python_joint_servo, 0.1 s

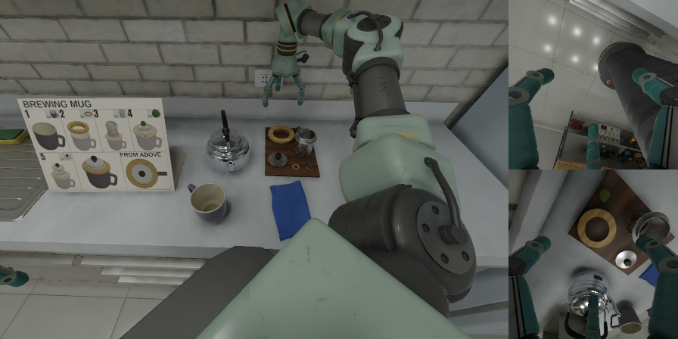R joints 114 59 -124 51 -105 105 -7, 511 -601 193, 0 0 -100, -79 62 0, 125, tips 0 -71 147, 61 35 147, -61 35 147. L joints 110 50 -88 129 -108 116 -41, 362 206 253, 0 0 -100, 12 -99 0, 117, tips 0 67 147, 57 -33 147, -57 -33 147. Torso joints 422. Base. Head -44 48. Camera 83 -55 575, 48 -46 -75, -69 -72 0
right.servo_j([1.985, 1.030, -2.162, 0.897, -1.841, 1.838, -0.116])
right.gripper.move(0.125)
right.move_thumb(0.000, -0.071, 0.147)
right.move_index(0.061, 0.035, 0.147)
right.move_middle(-0.061, 0.035, 0.147)
left.servo_j([1.921, 0.866, -1.539, 2.254, -1.891, 2.031, -0.722])
left.gripper.move(0.117)
left.move_thumb(0.000, 0.067, 0.147)
left.move_index(0.057, -0.033, 0.147)
left.move_middle(-0.057, -0.033, 0.147)
torso.move(0.422)
base.move(0.000, 0.000, 0.000)
head.move(-0.761, 0.846)

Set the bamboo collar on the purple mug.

right.servo_j([1.901, 1.087, -2.128, 0.968, -1.821, 1.729, -0.087])
right.move_thumb(0.000, -0.070, 0.146)
right.move_index(0.061, 0.035, 0.146)
right.move_middle(-0.061, 0.035, 0.146)
left.servo_j([1.921, 0.865, -1.539, 2.254, -1.890, 2.031, -0.722])
left.move_thumb(0.000, 0.066, 0.147)
left.move_index(0.058, -0.033, 0.147)
left.move_middle(-0.058, -0.033, 0.147)
